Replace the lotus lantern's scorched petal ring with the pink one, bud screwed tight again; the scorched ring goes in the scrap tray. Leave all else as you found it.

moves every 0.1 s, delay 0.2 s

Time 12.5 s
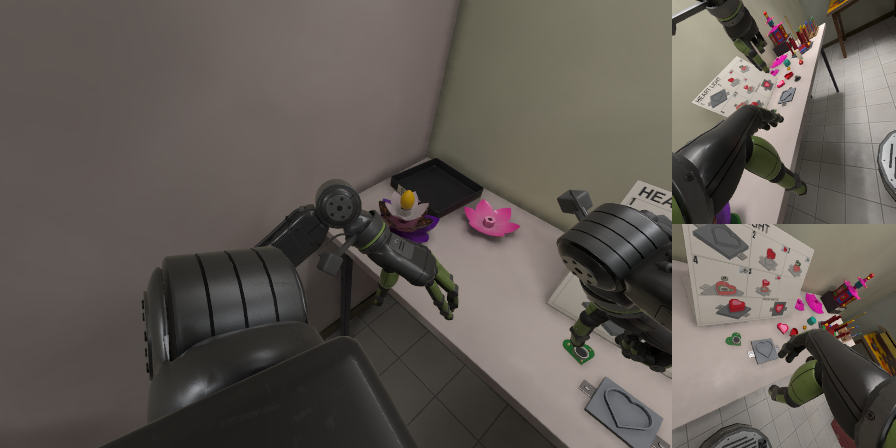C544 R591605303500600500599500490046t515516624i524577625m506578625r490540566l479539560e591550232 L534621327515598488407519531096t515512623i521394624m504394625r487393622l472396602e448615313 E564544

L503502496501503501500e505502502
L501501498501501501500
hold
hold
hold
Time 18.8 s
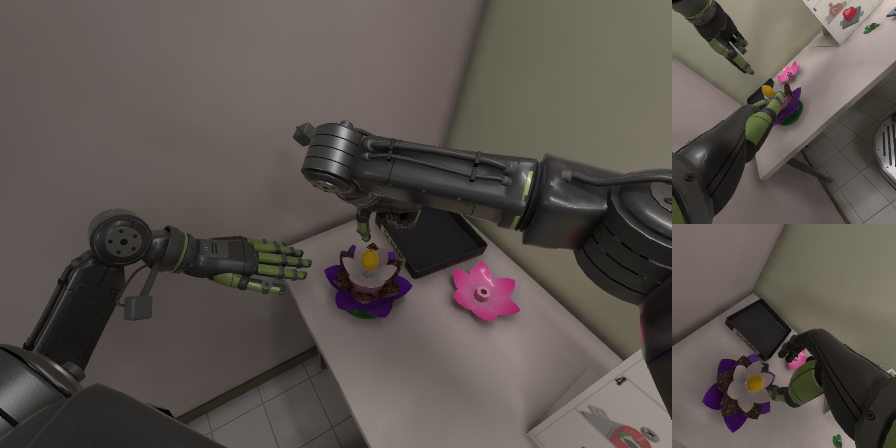C548 R512604346500600500577500563046t515516624i524577625m506578625r490540566l479539560e563548296 L458623321514599502408514464028t556396574i526359601m505346602r482355597l461379588e404614254 E519548

hold
hold
hold
hold
R501499499
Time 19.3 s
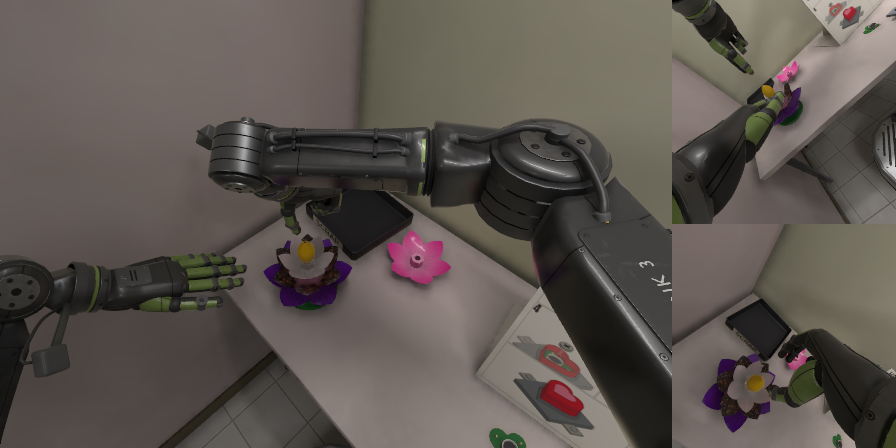C549 R489603346500600500563500578046t515516624i524577625m506578625r490540566l479539560e548548307 L441623311513599505417514446028t556396574i526359600m505346602r482355597l461379588e402614234 E507549

hold
L501501499
R501500499 L501504499
R500501498 L501511498501499499500
R499502497 L501519497502499497500
R499503497 L501526496503499497500
R498504497 L500533497503499497500
R498506497 L500536497503499496500
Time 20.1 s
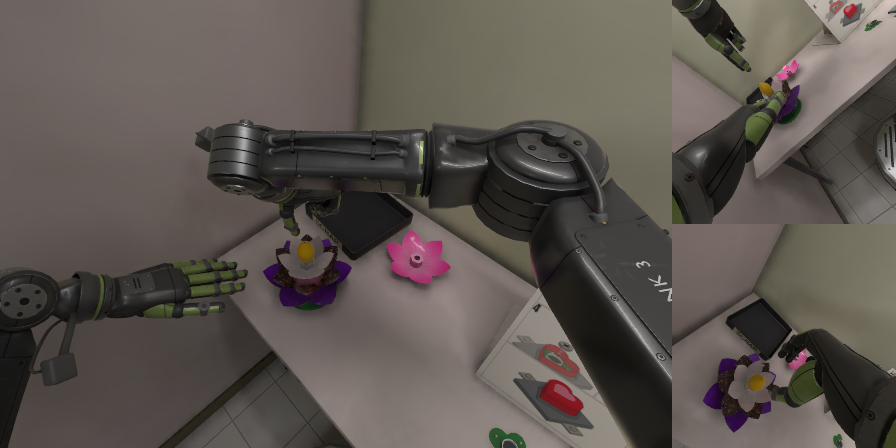C549 R488604345500600500563500578046t515516624i524577625m506578625r490540566l479539560e548549307 L441628310515599506418516445028t556396574i526359600m505346602r482355597l461379588e404615229 E507549

R497507497 L501536496503498496500e521507482
R497507496 L501532496503498497500e519506486
R498506496 L501526497503499497500e514504491
R499504497 L501519498
R499501498 L501511498501500499500l499498497
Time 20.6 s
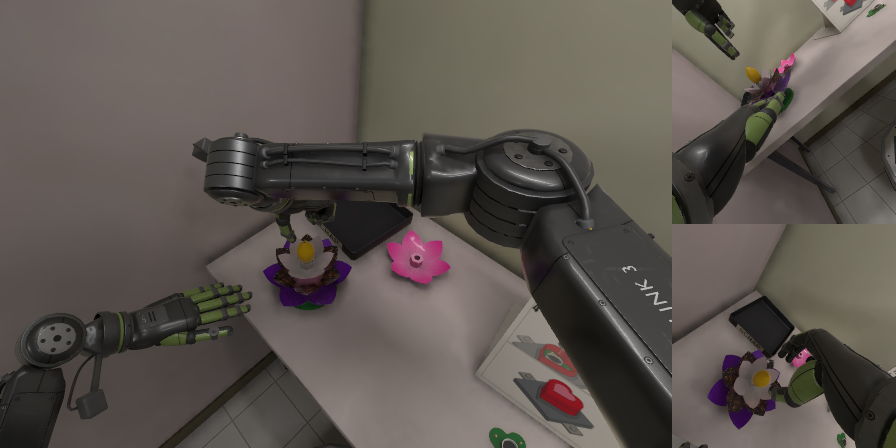C549 R487608344500600500563500578046t515516624i524577625m506578625r490540566l479539560e546551307 L441647309522597512420524444028t556396574i526359600m505346602r482355597l461379588e414618219 E507549

R500500499 L500505499
L500502499
hold
hold
hold
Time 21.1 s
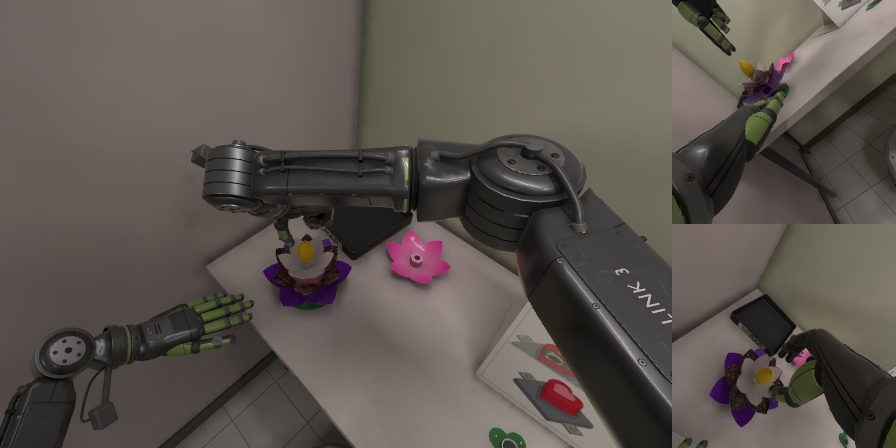C549 R486610344500600500563500578046t515516624i524577625m506578625r490540566l479539560e545552307 L441654309524596514421527445028t556396574i526359600m505346602r482355597l460379588e417619218 E507549

hold
R500500499500501500500 L501500500
R501502499500503500500 L502500500
R501504498500505500500 L503501501
R501506498500507500500 L504502502
R501508498500509500500 L505504503
R501510499501510500500 L505505504
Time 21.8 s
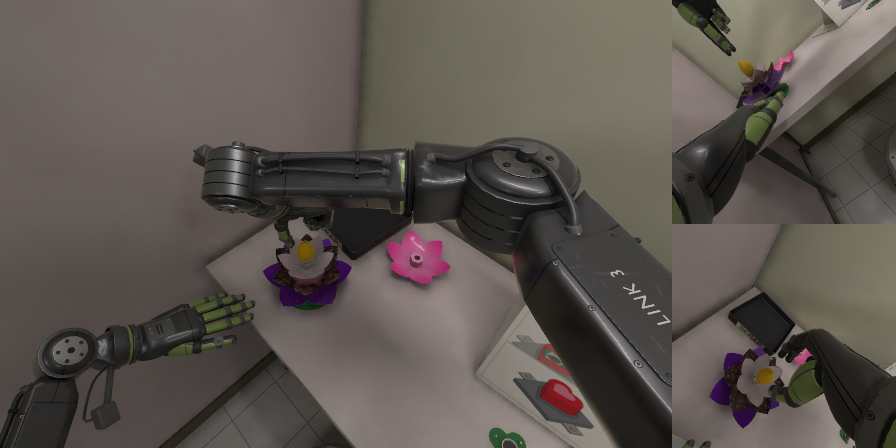C549 R486611344500600500566500575046t515516624i524577625m506578625r490540566l479539560e544553307 L441654309524596514421527445028t556396574i526359600m505346602r482355597l460379588e417619218 E507549

R501512499501509500500 L505504504
R501513499500508500500t500501500i500499500m500499500 L505504504
R501514499500506500500t500507499i500496499m500497499r500500499l500500499 L506504503
R501515499500505500500t500501500i500499500m500499500r500500499l500501500 L506504503
R501514499500505500500t501509499i500496500m500496499r500500499l500500499e493516496 L505504504
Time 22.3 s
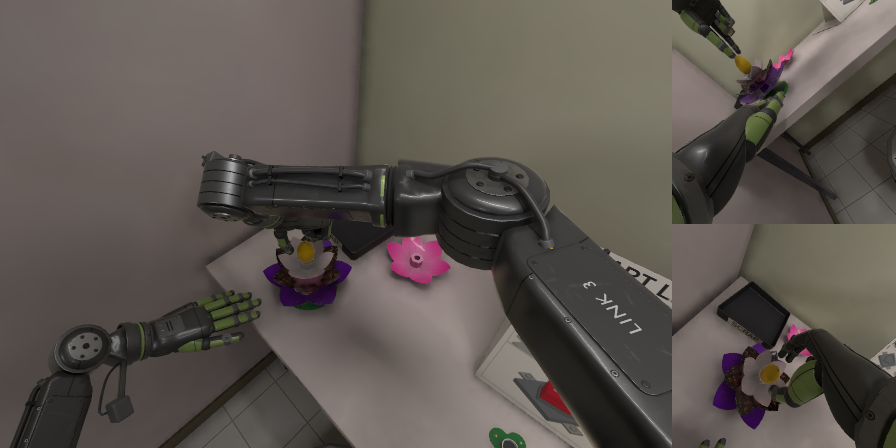C549 R486617344500600500578500563046t515516624i524577625m506577625r490540566l479539560e539558306 L443657312524596514421527445028t556396574i526359600m505346602r482355597l460379588e419621221 E507549

R501513498500505500500t500503500i500497500m500496500r500500501l500500501 L506504504
R501510498501504500500t500501500i500499500m500498500l500499500 L509504505
R501505499501503500500t501514497i499492499m500493499r500500499l500500499 L513504508
R501502499t503530490i498484496m500486495r500500497l501500497 L516503511
Rt505541482i498478493m499480492 L519502512
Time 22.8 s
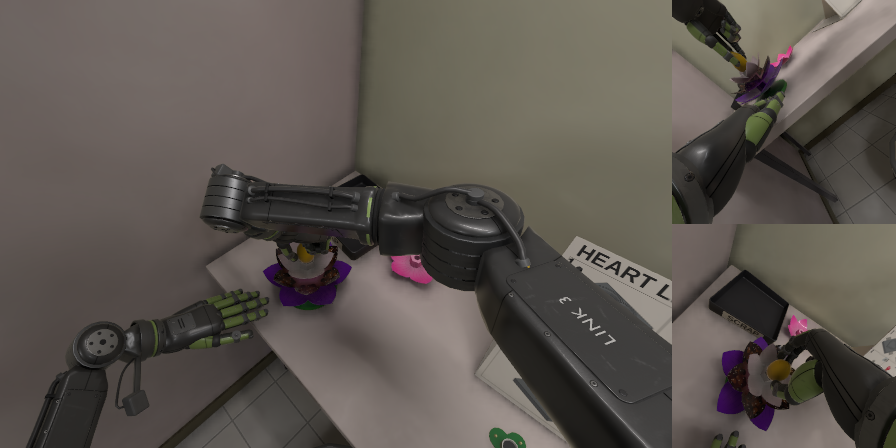C549 R486625344500600500583500556034t515523624i524572625m506573625r490540566l479539560e536565304 L447660314524596513421527445028t556396574i526359600m505346602r482355597l460379587e420622223 E507549

Ri498478493r500500497l501500497 L518503511
Rt504537484m500483494r500500497 L514503508
Rt503530489i497482495m500487496r500500497l500500497 L510502505
Rt504533486i497480494m500485495r500500497 L507501503
Rt504535485r500500497l500501498 L504501502
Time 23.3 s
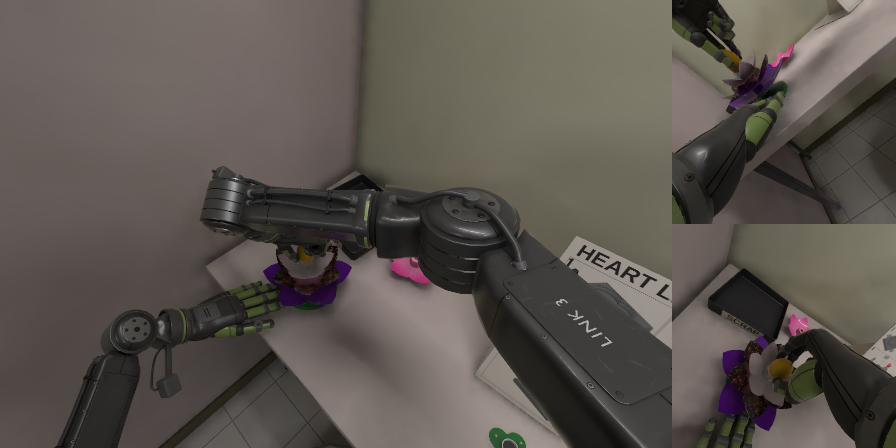C549 R486626343500600500584500555026t515528623i525570625m505568624r490540562l479539556e536565304 L455663320524596513421527445029t556396574i526359600m505346602r482355597l460379587e424625229 E507549

Rt504532487i497482495m500487495l500501498 L502502500
Rt504531488r500501498 L501504499
Rt504529489i497484495m500489495l500501498 L501507499l500498497
Rt503525491i498485496m500490496r499501498 L502508500m500503503
Rt502518495i499489498m500494498l500501499 L502508500m499503503
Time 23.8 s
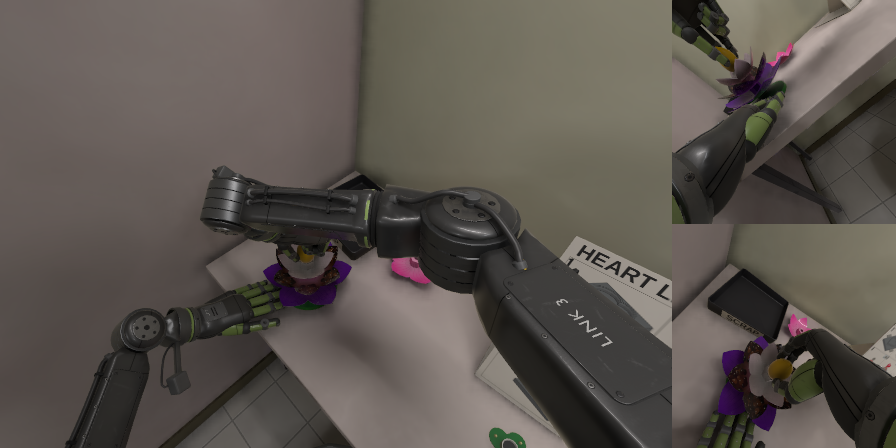C549 R486625344500600500584500554026t515527624i524570625m506568624r491540558l479540553e536565304 L457665321524596514421527445029t556396574i526359600m505346602r482355597l460378587e426625230 E507549

Rt502517495r499501499l500501499 L502508500m499503503e506502502
Rt502518495r500502499 L502507500i500498497m499504504
Ri498488497m500493498 L502506499r500501501
Rt502521493i498487496m500492497 Li500499497m499504505
Rt502523493i498486496m500491497 Li500499497m499507508
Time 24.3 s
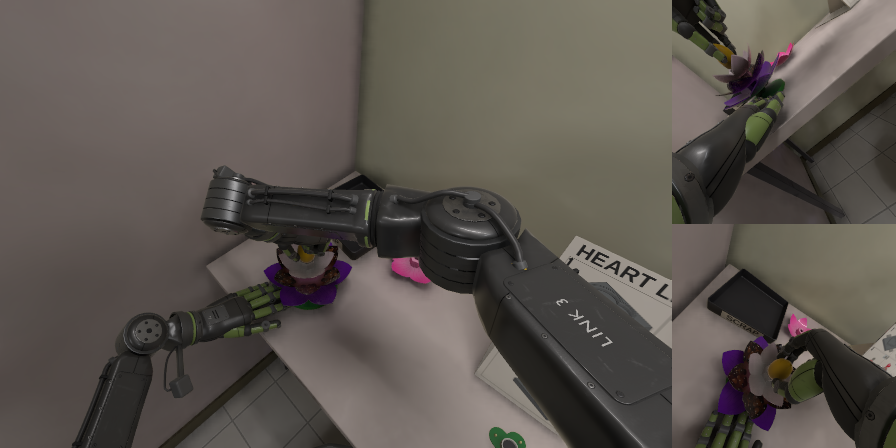C549 R486625344500600500584500554027t515527624i524570626m506568624r490542556l478542551e536565304 L457667322526595516422531445031t556396574i527357598m505343597r482354596l461379587e428626230 E507549

Rt503524492i498485496m500490497 Li500499497m499507509r500503503
R501499499500499500500t503526491i498484496m500489496 Li500499496m498508510
R501499499500495500500 Lm498508510r501503503
R501499500500490500500t503527490i498483495 Lm498508509r501503504
R501500500499484501500t502525491i498484495m500490496e514504503 Lm498509510
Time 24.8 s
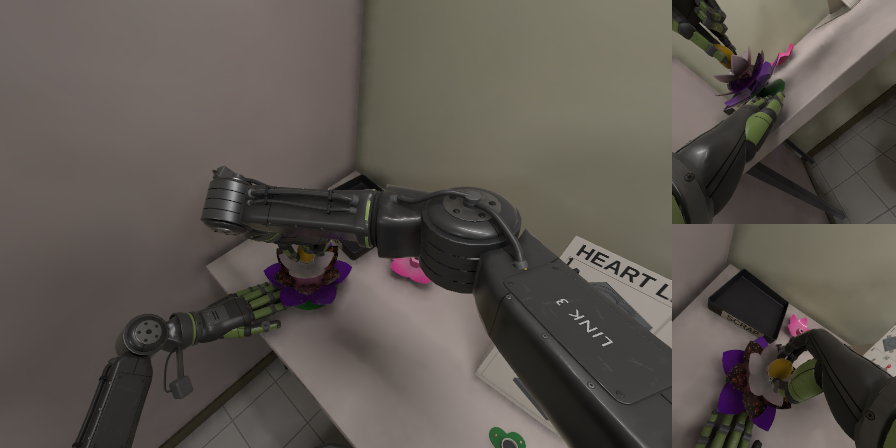C549 R486625344500600500583500556027t516528624i523570625m506568624r490543556l478542551e536565304 L457668322527595516422531446031t556396574i527356597m505343597r482354596l461379587e428626230 E507549

R501499500499479501500t502524492i499485496 L501504499i500501502
R500499499500477500500m500491497e520505503 Lr501504504
R500500499500478500500e520510501 Li500501503m498509510
R500500499500482500500m500490497 Li500501502m498510511
R500500499500485500500t502527490i497483495m500488496 Li500500501r501503504
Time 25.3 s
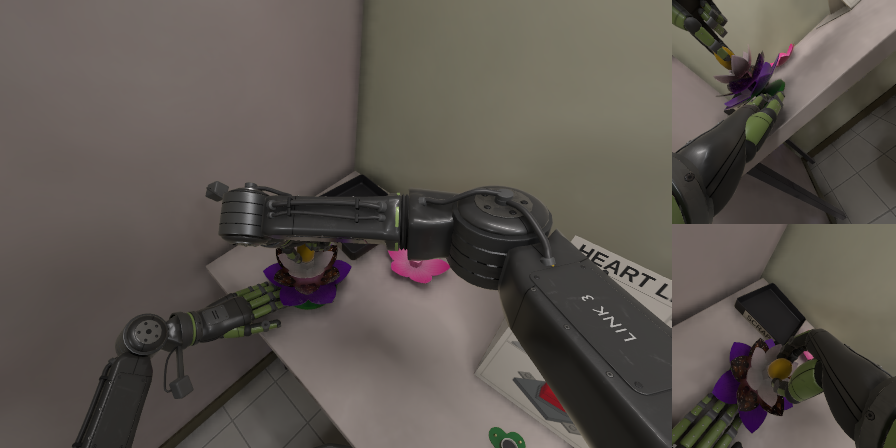C549 R486625344500600500559500581027t516528624i524570625m506568624r490543556l478542551e544566306 L457667322527595517422531445031t556396574i527357596m505344598r482355597l461378587e428626230 E507549

R500500499500482500500t503530488i497481494m500487495e517506500 Lm498510511r501504504
R500500499500475501500e524510499 Lr501503504
R500500499499463501500e534510498 Lm498511512
R500500499499452500500 Lm498511512
R500501499499446500500 Lm498512513
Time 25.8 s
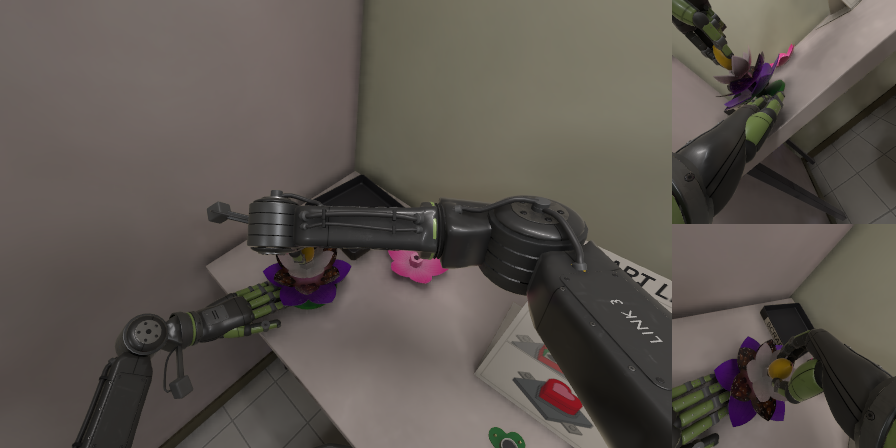C549 R486625344500600500522500597026t515528624i524570625m506568625r490543556l478542551e555570306 L457667322527595517422531446031t556396574i527357597m505344598r482355597l460378587e428626230 E507549

R499501498499447501500 Li500499499m498512513
R499501498499451501500t504528489i498482495e529489497 Lm498513514
R499501498499455500500i498483495m500488495 Lm498514514
R499501498498459500500t504527490m500488496 Lm498514514
R499501498498463501500m500489496 Lr500502502
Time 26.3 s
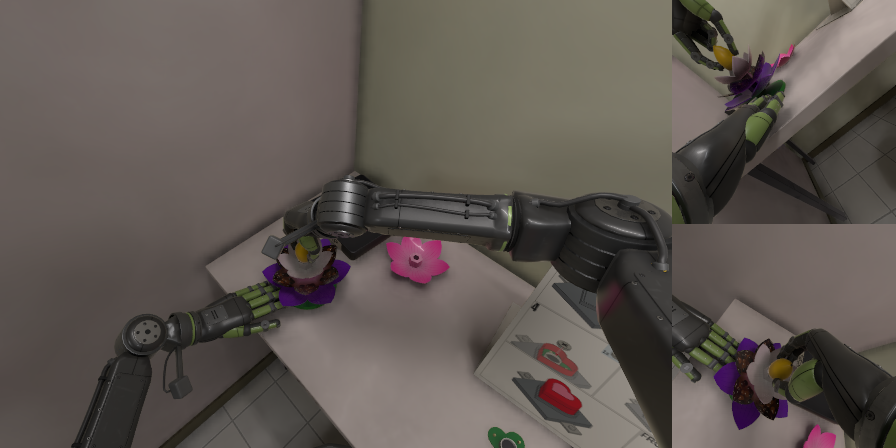C549 R486625344501600501428500570026t514528624i524570625m506568624r490543556l478542551e576566305 L457667323527595517422532446031t556396574i527356596m505345600r482356598l460378587e427626230 E507549

R499501498499465501500 Lm498514514
R499502498499465500500 Lm498515514r500502501
R499501497498463500500 Lm498515515
R499501496498461501500e476509503 Lr501501501
R498501496498458500500e467504503 Lm497516515r501502502
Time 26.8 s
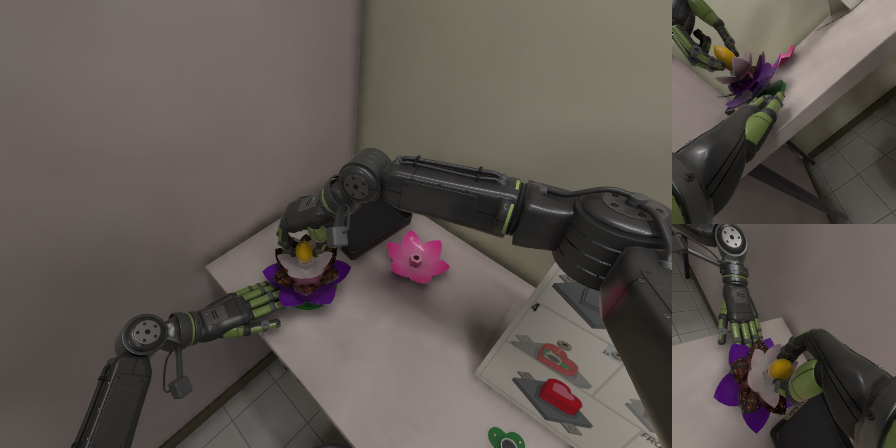C549 R486625345501600501401500517026t514527624i524570625m506568624r490543556l478542551e575566305 L457667323527595517422532446030t556396574i527356596m505345600r482356598l460378587e427626230 E507549

R498500497499454500500e452501505
R498500496499455500500t503517495i498490498m500493498 Lr501502502
R498500496498462500500t501503500i500499500m500499500 Lm497516515r501502502
R499499496498474500500t500499500i500502500m500502500
R499499495499487500500t500498499i501505500m500505500 Lm497517516l500499498
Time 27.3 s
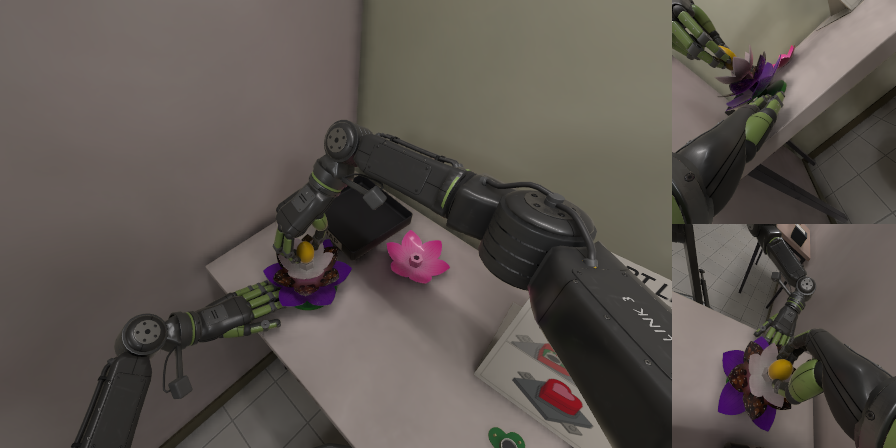C549 R486625345500600501419500442027t514526624i524569625m506567624r490543556l478542551e555568306 L457667322527595517422532446030t556396574i527356596m505346601r483357599l460378586e427626230 E507549

R500499497500500499500t500494499i500508500m500509500r500499502l500499501 Lr500501502
R501500498499513499500t500495500i500504501m500506501r500497503
R502500499499525500500t501496500i500502500r500498506l500499504 Lr500500501
R502499500500537500500t501499501m501501501r500499504l501499504e552503501 Lm497518516r500499500
R501499499500543500500r500500503l501499506
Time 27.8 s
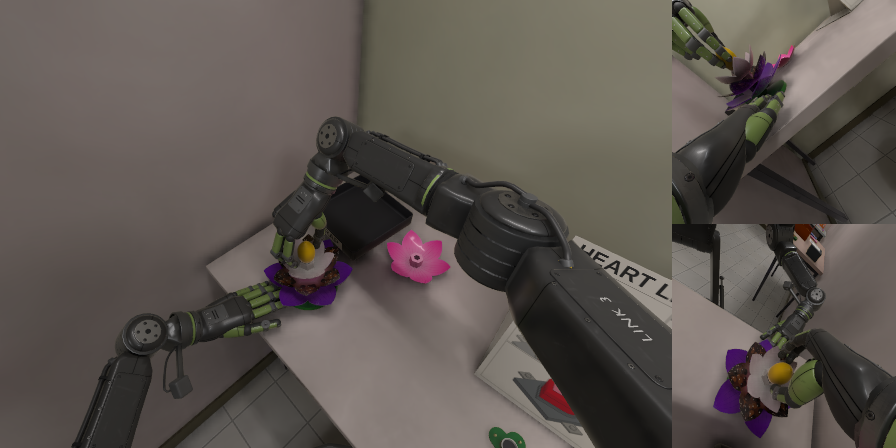C549 R486625344500600500420500439043t514517624i524576625m506575625r490540558l478541552e549568306 L457667323527595517422532446030t556396574i527356596m505346601r482356599l461379588e428626230 E507549

R501499499500543500500t500501500r500500502 Lm497518517r501501501
R500499499500542500500t500501500r500500502l500500503 Lr501504504
R500499500500539501500r500500502l500500502e524482499 Lm498518516r500499498
R500499499500536501500r500500502e515483500 Lr500498497
R500499499500535500500r500500502e509499498 Lr500497496
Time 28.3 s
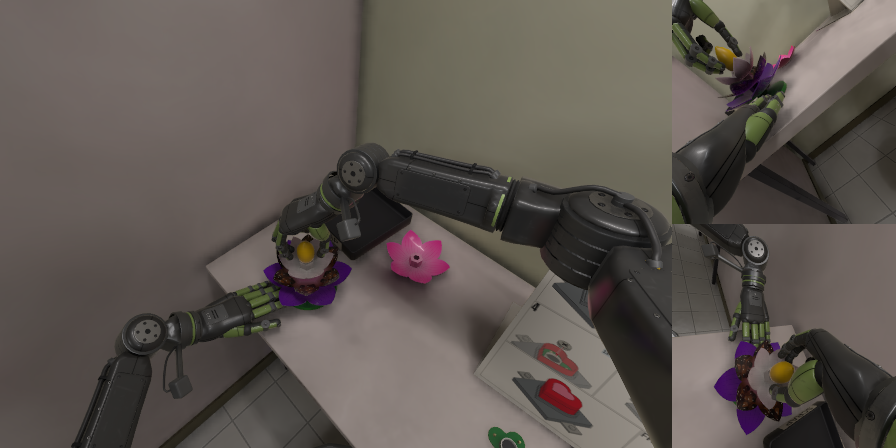C549 R486625344501600500401501512043t515517624i524575625m507576625r490540563l479540558e572567305 L457667323528595517422533446030t556396574i527356596m504346602r483357601l461379588e427626230 E507549

R500500499500537500500r500500502e505523494 Lr500498496
R500500501500540500500e497533493 Lr500498496
R501499502501544500500 Lm498518516r500498495
R501499501501547500500
R500499501501549500500 Lr500499497
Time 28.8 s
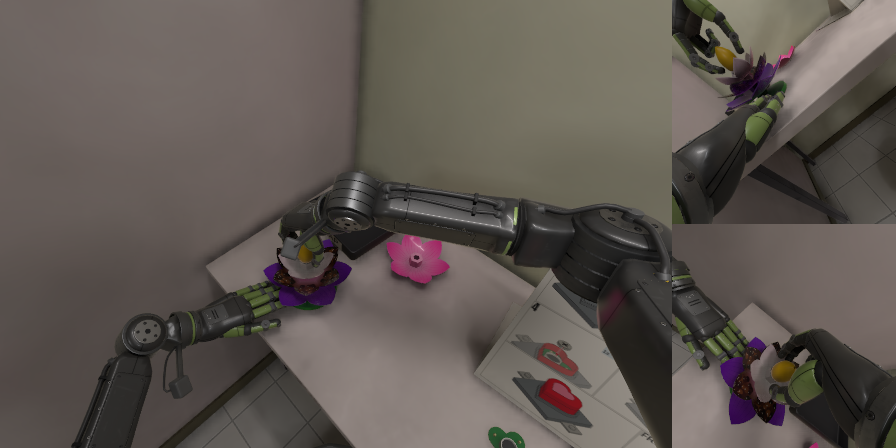C549 R486625344500600499432501574043t515518624i524575625m507576625r490540566l479539559e576571303 L457667323527595517422532446030t556396574i527356596m504346602r483356599l461379588e427626230 E507549

R500499501501550499500 Lr500499500
R500500500500550499500 Lr500500502
R501500499500550499500e454499502
R501500499500550499500e453489502
R501499500500550499500e452485500
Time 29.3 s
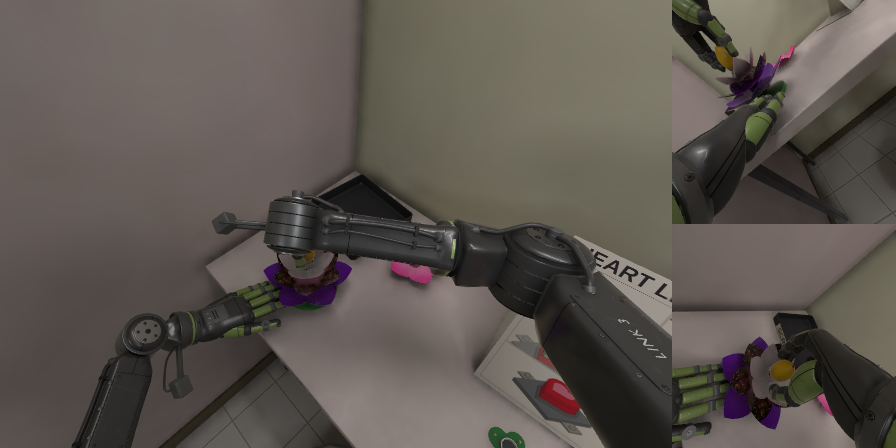C549 R485625344499600500517500599043t515518624i524575625m507576625r490540566l479539559e560579303 L457667323528595517422532446030t556396574i527356596m504346601r482354597l461379588e427626230 E507549

R501499500500544499500t500505500i500496500m500495500e457484498
R501499499500534499500e468486497 Lm498519517
R501498499500522500500t500505500i500496500m500495500
R501499500500509500500t500504500i499501500m500495500e491495499 Ll499498497
Rt500504500m500499500
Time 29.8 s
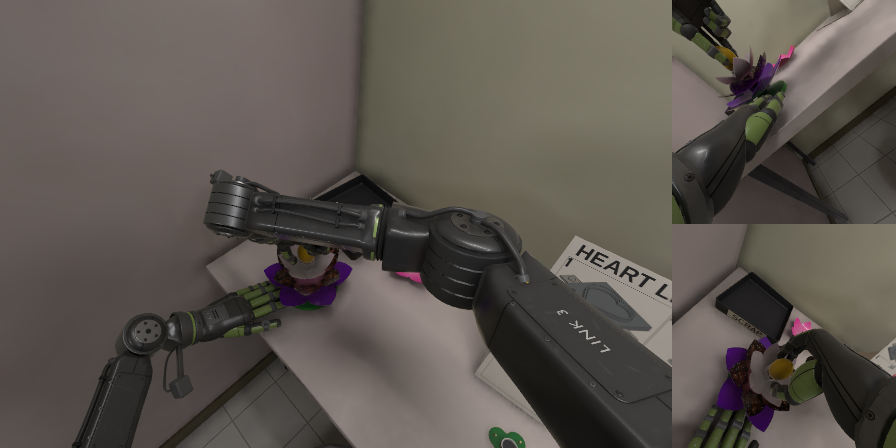C549 R486625344500600500583500556035t515522624i524572625m507572626r490540566l479539559e537571303 L458667323528595517422532446030t556396574i527356596m504346601r483355597l461379587e428626230 E507549

Rt500500499i499500500m500499499
Rt501510498i500494500m499494498r500500499l500500499
Rt502522494i499487498m499488496r500500497l500500497
Rt502525492i499486497m499486495l501500497 Lm498520518
Rt502526490i498486496m500485494r500500497
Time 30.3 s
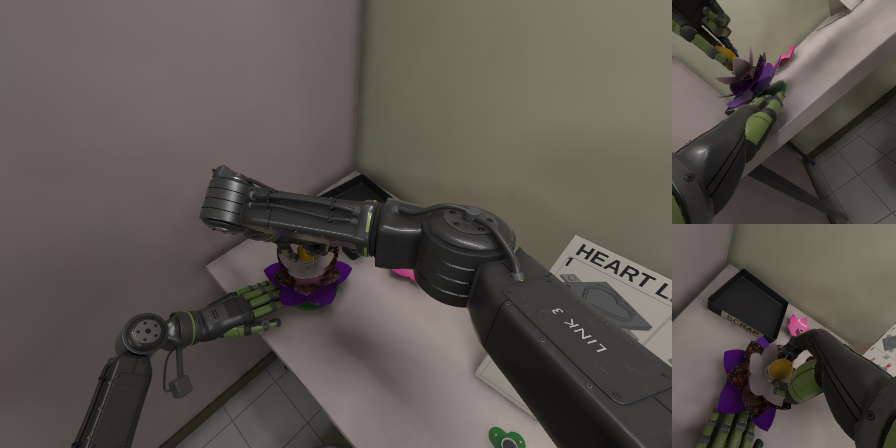C549 R486625344500600500584500555029t515527624i524571625m506570625r490540565l478539559e536570303 L457667323528595517422532446030t556396574i527356596m504346601r483355597l460379588e428626230 E507549

Rt502523491m500487495r500500497l501501498
Rt502521493i499488497m500488496l500500498
Rt502520493r500500497l500500498
Rt502520494i499489497m500489496r500500497l500500498
R500499501500498500500t501518494i498490497m500490496l500501498
R500499501500490500500r500501498l500501498
R501499500500479500500t501518495r500501498l500501498 Lm499521518
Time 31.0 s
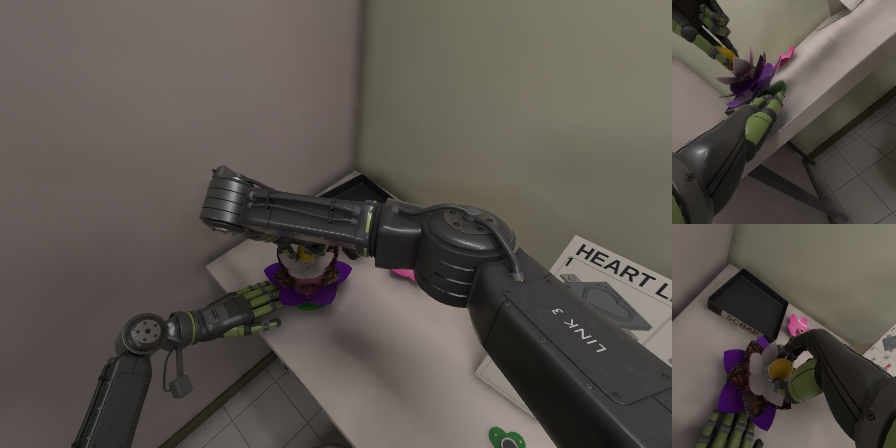C549 R486625344500600500584500555027t515528623i524570625m506569625r490540560l479540554e536570303 L457666323528595517422532446030t556396574i527356596m504346601r483355597l460379588e428626230 E507549

R501499500500466500500t502520493i499488497m500488496
R500499500499456500500t502523492i499487497m500487495r499501499l500501499
R500500500499451501500t502524492e545502504
R500500500499451501500t502525491i498486496m500486495r499502499e546510499
R500500499499451500500t503525491
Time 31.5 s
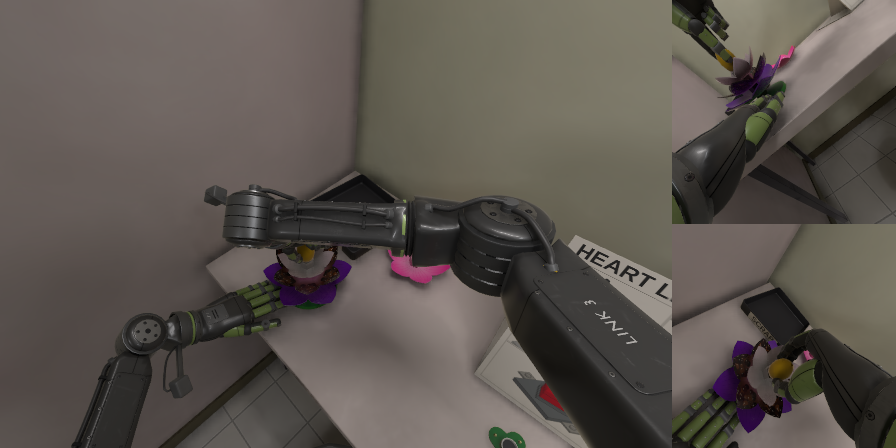C549 R486625344501600500548500588027t515528623i524571625m506569625r490541557l478541551e549569306 L457666323528595517422532446030t556396574i527356596m504346602r483355597l460379587e427626230 E507549

R499500499500451500500
R499500499499450501500i498487497
R499500499499451501500e530489497
R499500499499455501500
R499501498499459500500t504524492i499488497m499487496
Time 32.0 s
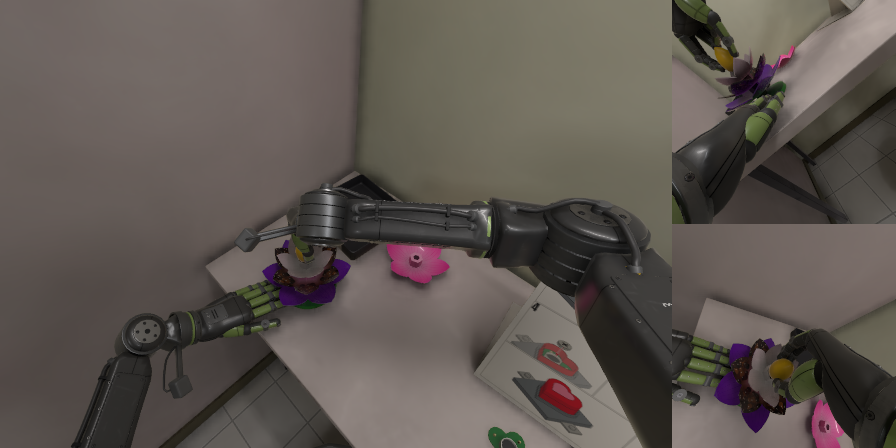C549 R486625344501600500459500591027t514528623i523570625m506569625r490542556l478542551e571569305 L457666323528595517422533446030t556396574i527356596m504347602r483355597l460379587e427626230 E507549

R499500498499462500500
R499500498499463501500t505522492i499489497m500488496
R499501499499464501500t504522493
R499501498499463500500t504521493m500489496
R498500497499460500500
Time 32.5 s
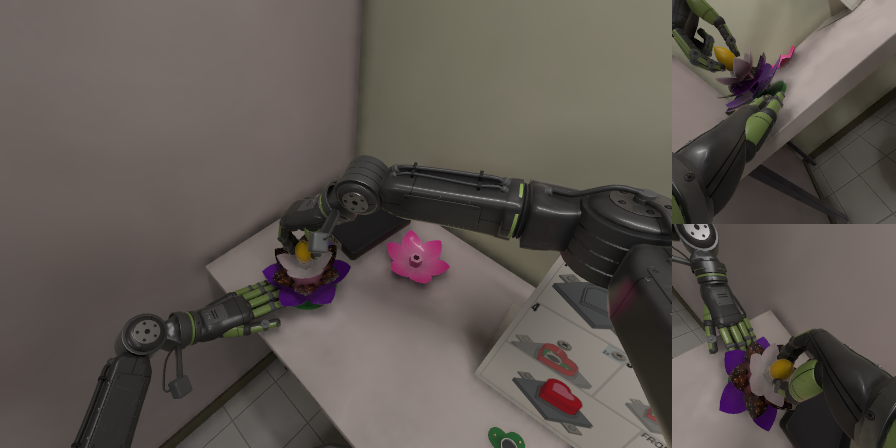C549 R486625344500600500407500537027t514528623i524570625m506569625r490542556l478542551e576566304 L457667323528594518422533446030t556396574i527356596m505347602r483355597l460378587e427626230 E507549

R498500497499457500500
R499500497499453500500e453499505
R499500496499453500500t502515496i499493499m500493498
R498499496499462500500t500504499i500499500m500499500
R498499496499474500500t500499500i500502500m500502500
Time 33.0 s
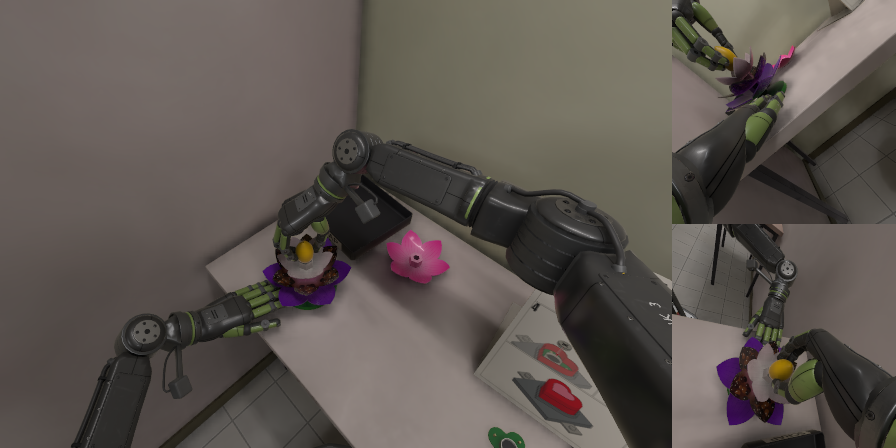C549 R486625345500600501411500455027t515527624i524569625m505568624r490542556l478542551e555569306 L457666323528594518422533446030t556396574i527356596m505347602r483355597l460378587e427626230 E507549

R500499497499487499500t500498500i500505500m500505500
R500499497499498499500t500495500i500507500m500507500r500500501l500500501 Lm498521518l500498497
R501500498500511499500t500496500i500504501r500500503l501498503e520501502
R502500499500524499500t500497500r500499503l501497504
R502500499500536500500m501501500r500498507l500499504 Lm498521518
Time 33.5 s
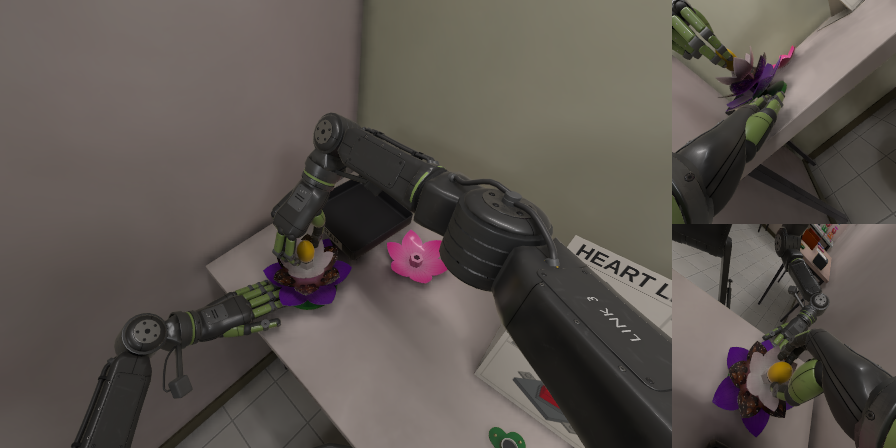C549 R485625344500600500429500430038t515520624i524573625m505572625r490542556l478542551e544567305 L457666323528594517422533446030t556396574i527356596m505347602r483355597l460378587e428626230 E507549

R501500499500543500500l500499502e554502498
R501499499500544500500t500500501i500501500m501501501r500500504l500500502
R501498500500543500500r500500502
R500498500500540501500t500501500r500500502l501500502
R500499499500537501500
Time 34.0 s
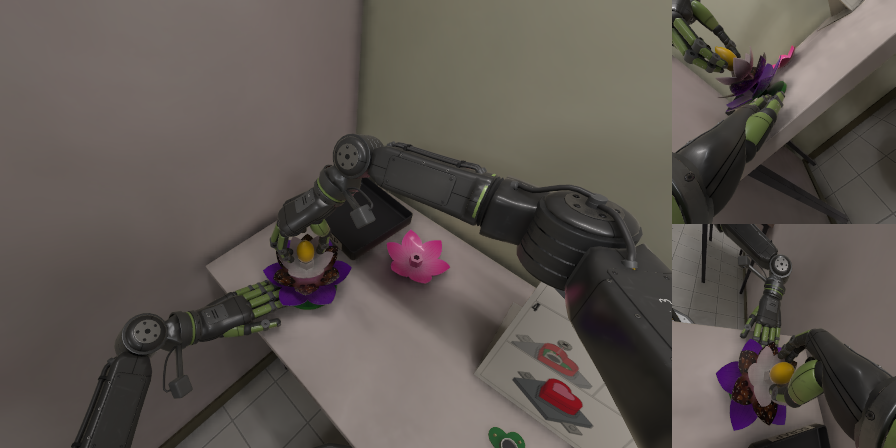C549 R486625344501600500401501488043t515517624i524575626m506575625r490540564l478539556e568568306 L457666323528594517422533446030t556396574i527356596m504347602r483355597l461378587e427626230 E507549

R500500499500535501500l501500502e510498498
R500500500500536500500l500500502e504520495
R500500500500540500500e497533493 Lm498520517
R501499501501544500500
R501499501501547500500
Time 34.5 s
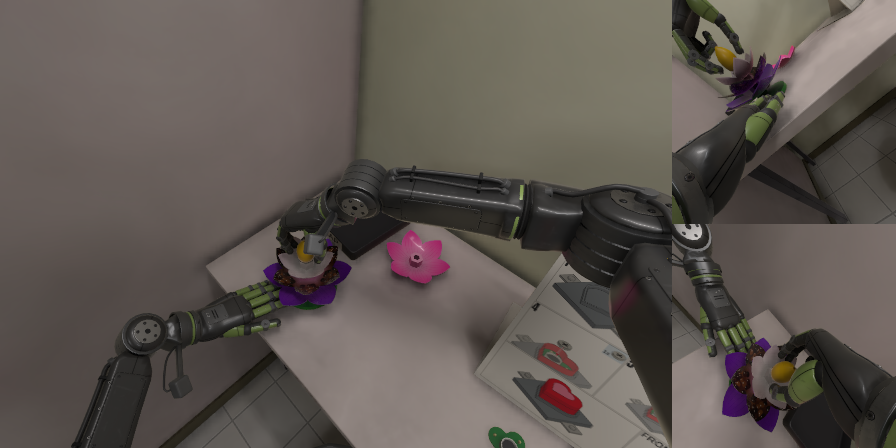C549 R485625344500600499416500554043t515518624i524576626m507576626r490540566l479539559e577567304 L457667323528595517422533446030t556396574i527356596m504347602r483355597l461378587e427626230 E507549

R500499501501549499500
R500499501500549499500
R500500500500550499500
R500500500500550499500e454499502
R500500499500550499500e452490502
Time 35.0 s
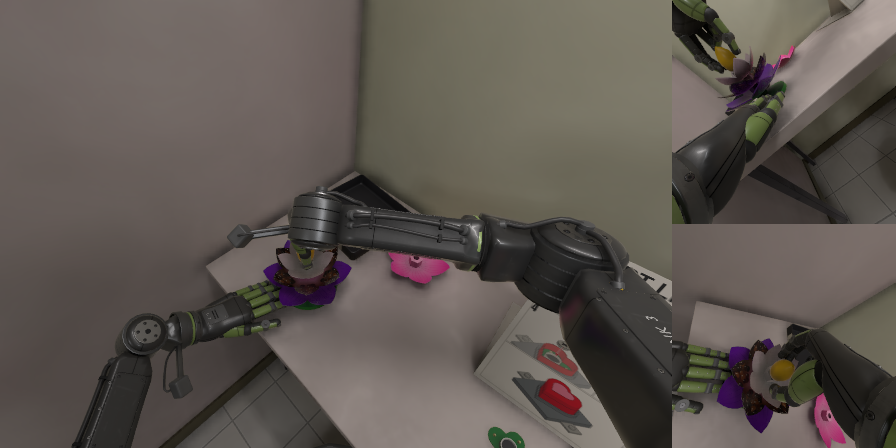C549 R485625344499600500487500599043t515518624i524576626m507576626r490540566l478539560e565577303 L457667323528595517422533446030t556396574i527356596m504347602r483355597l461378587e427626230 E507549

R501499500500550499500e452486500
R501499499500545499500t500505500i500494500m500494500e456485498
R501499499500535499500
R502499500500523499500i500494500m500494500e479493496 Lm499520518
R501499499500510500500t500504500i500499500m500499500
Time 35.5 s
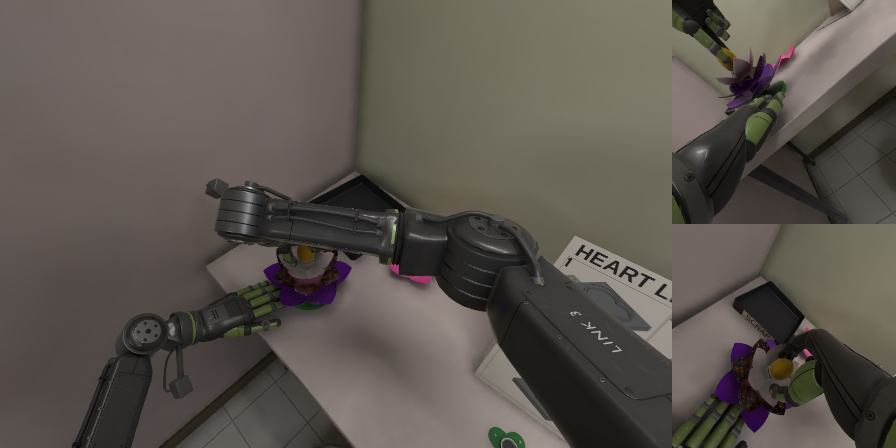C549 R486625344500600500575500566038t515520624i524573626m507573626r490540566l478539560e538573303 L457667323528595517422533446030t556396574i527356596m504347602r483355597l461378587e428626230 E507549

Rt500504500m500500499
R500499499500500500500t500501500i500496499m500497499
Rt501511497i499490498m499491497r500500499l501500499
Rt502522493i498485496m499486496r500500497l501500497
R500499500500495500500t503528489i498482495m499484494 Lm498520517
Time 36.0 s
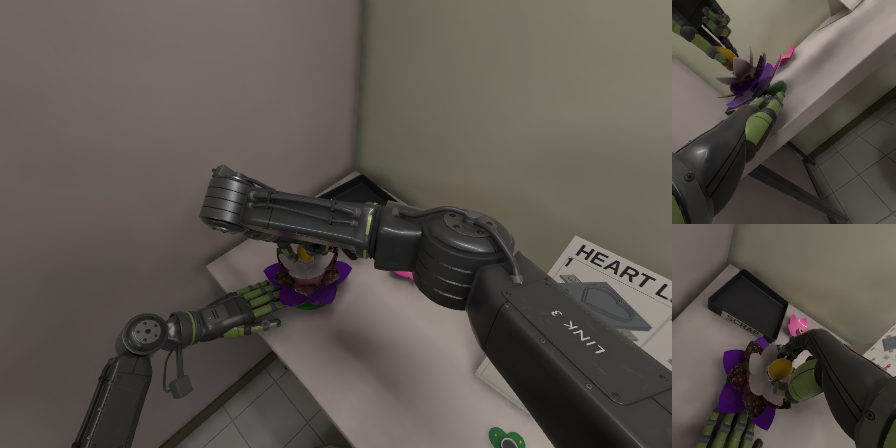C549 R486625344500600500584500554032t515525624i524572626m507571625r490540566l478539560e536571302 L457667323528595517422533446030t556396574i527356596m504346602r483355597l461378587e428626230 E507549

R500499500500485500500t502526491m500486495r500500497l501500497
R501499500500473501500m500486495r500500497l501500498
R500499500500461501500t502523492i497484496l501500498e537493509 Lm498521517
R500499500499454500500t502521493i497486496m500488496r500500497l500500498
R500499500499451500500t502518495i498487497m500489497l500500498e545500503 Ll500499499
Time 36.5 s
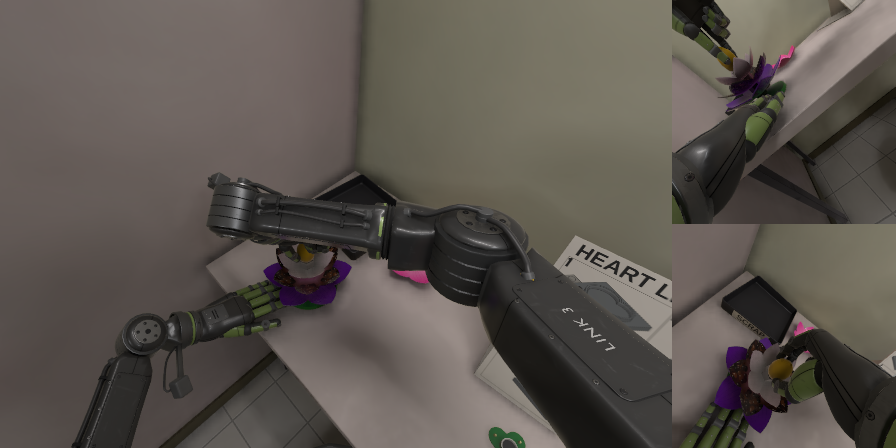C549 R486625344500600500565500576027t515527624i525570625m506568625r490540562l479539556e546570305 L457667323528595517422533446030t556396574i527356596m504346602r483355597l461378586e428626230 E507549

R500499499499451501500t501516495i499488497m500490497r500501497l500500498 Lm499521518
R500499499499451501500t501515496i499489497m500491497l500501498 Ll499499498
R499500499499451500500t501513497i498490498r500501498 Ll499498497
R499500499499450500500m500492497r500501498l500501499e534489497 Lm499521518
R499500498499452501500l500501499 Ll500499499
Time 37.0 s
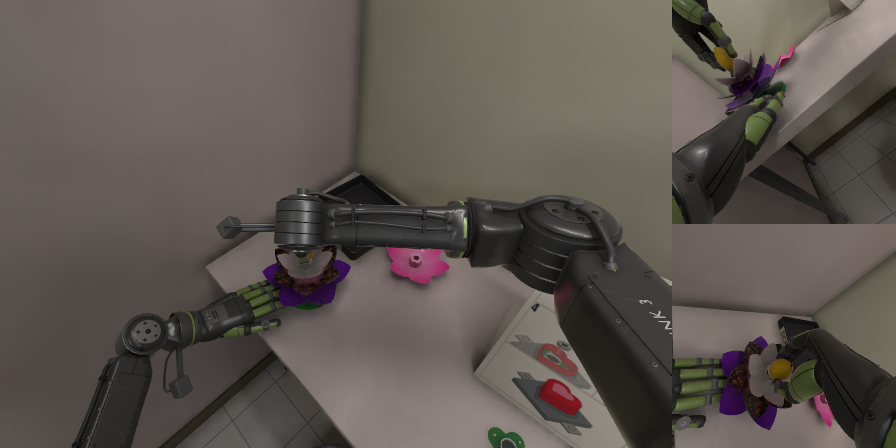C549 R486625344500600500487500599027t515527624i524570625m506568625r490541558l479540553e565569306 L457667323528595517422533446030t556396574i527356596m504347602r483355597l460377586e427626230 E507549

R500500498499458501500i499491498m500493498r500501499 Ll500499499
R500500498499462501500t503514496i499492498r499501499l500501499 Lm499520518l500499498
R499500499499464501500 Ll500498498
R499500499499465501500r500501499
R499500498499466500500t503516496i499491498m500493498 Lm499521518
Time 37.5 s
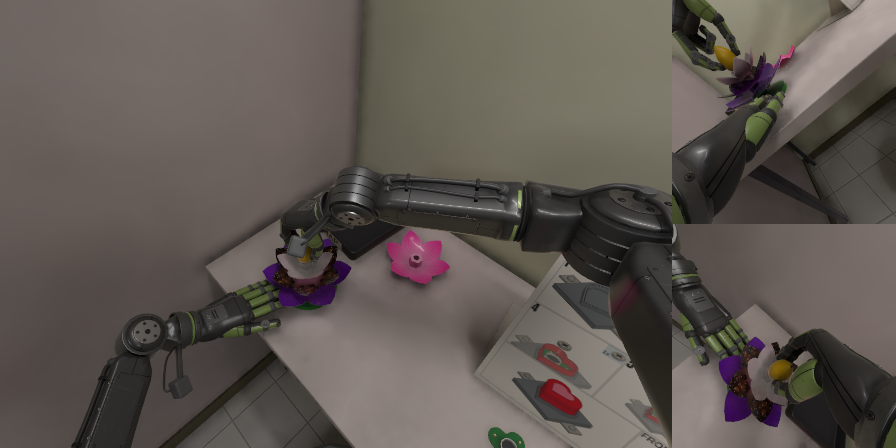C549 R486625344500600500418500557028t514526624i524569626m506568625r490542556l478541551e577564305 L457667323528595517422533446030t556396574i527356596m504347602r483355597l460377585e427626230 E507549

R499500498499463500500t503518495m500492497r500501500e482510502
R499500497499460500500t503519495i499490498 Ll500501501
R499500497499457500500e464506504
R499499497499454500500t502518496
R499499497499455500500t501510498i499495499m500496499 Ll500501501
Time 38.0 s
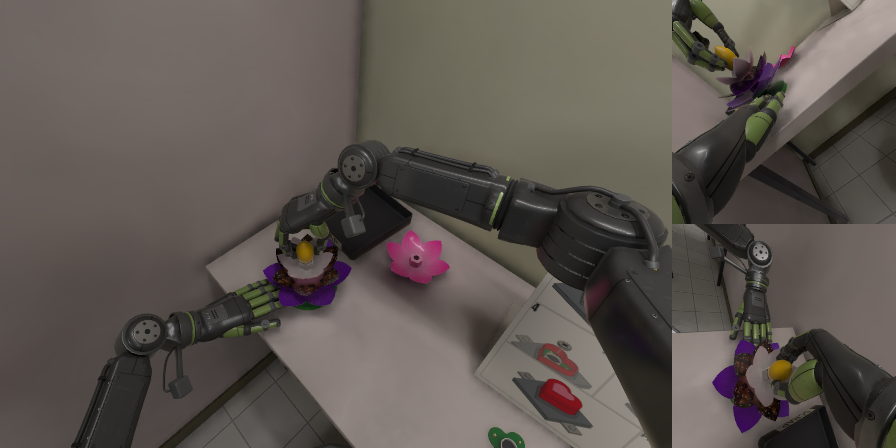C549 R486625345500600501400500492027t515525624i524568625m506567625r490543556l478542551e570568305 L457667323528594518422533446030t556396574i527356596m505347602r483355597l460376584e427626230 E507549

R499499497498464500500t500501500i500499500m500499500
R499499497498477500500t500499500i500503500m500503500
R500499497499489499500t500497500i500505500m500505500 Lm498521518
R501499498500501499500t500496499i500508500m500508500r500499502l500499501
R501499499500514499500t500496500r500497503l500498504
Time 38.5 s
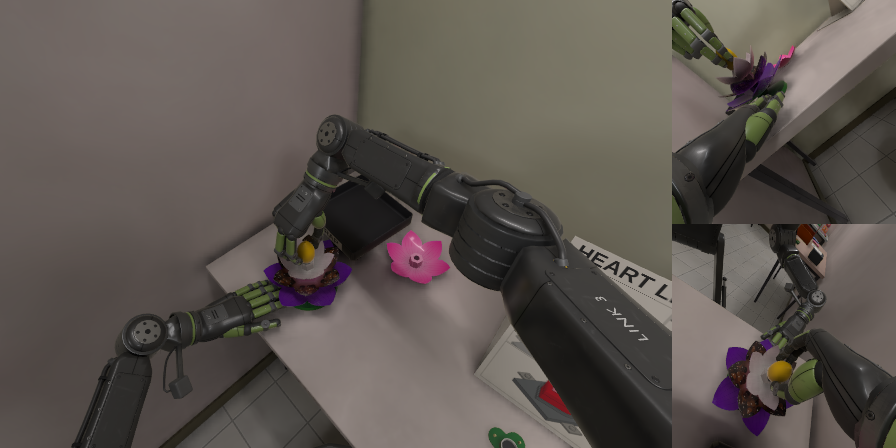C549 R486625344499600500428500431031t515522625i524568626m506567625r490543556l478542551e545567306 L457667323528594517422533446030t556396574i527356596m505347602r483355597l460377585e428626230 E507549

R501499499500527499500t500497500r500497505l501497504e542504503
R502499499500538500500t500499500m500502501r500499506l501499505
R502500499500543500500t500501500r500500505e552500498 Lm498521517
R501500499500544501500m500501500r500499503l501500502
R500499500500542501500r500500502l500500502
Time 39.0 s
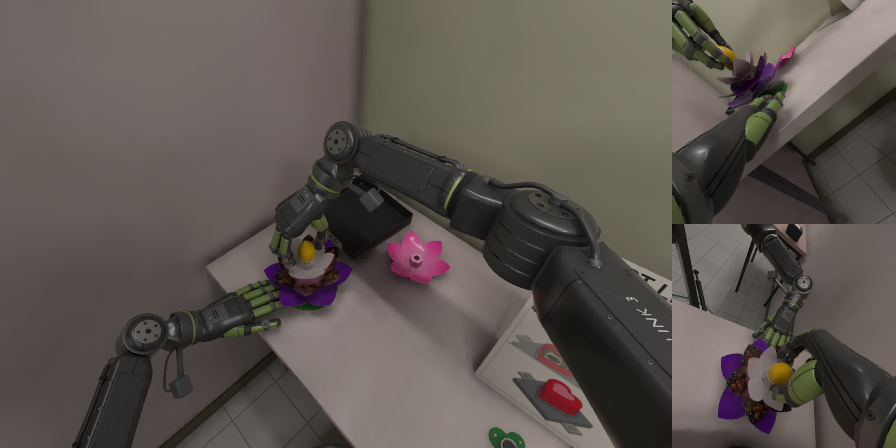C549 R486625344501600501409501459044t515517624i524576626m506575625r490540561l478539555e560569306 L457667323528595517422533446030t556396574i527356596m505347602r483355597l460377585e428626230 E507549

R500498500500539501500r500500502e523481499
R500499499500536500500l500500502e514482500
R500500499500535500500e509499498 Lm498521518
R499500499500537501500r500500501e504522495
R500499500500539501500e497531494
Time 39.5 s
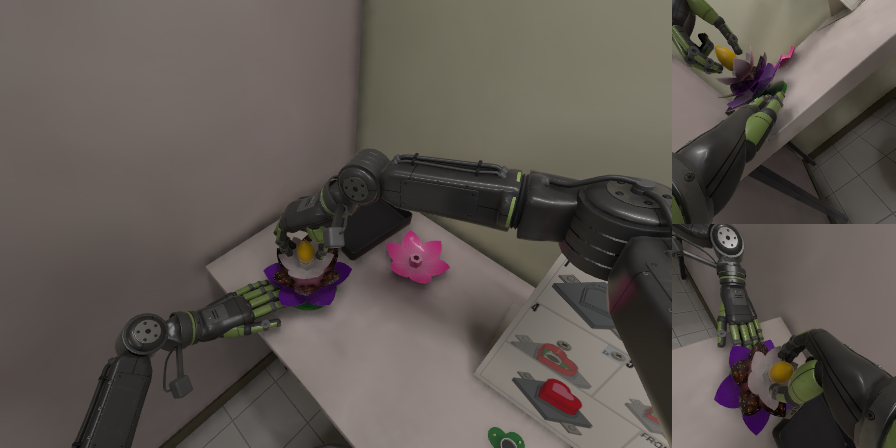C549 R486625344501600500408501538043t515518624i524576626m506576625r490540565l478539559e576563305 L457667323528595517422533446030t556396574i527356596m504347602r483355597l460377585e427626230 E507549

R501499502501543500500 Lm498520518
R501499502501547499500
R500499501500549499500 Lm499521518
R500500500500549500500
R500500500501550500500 Lm499521518
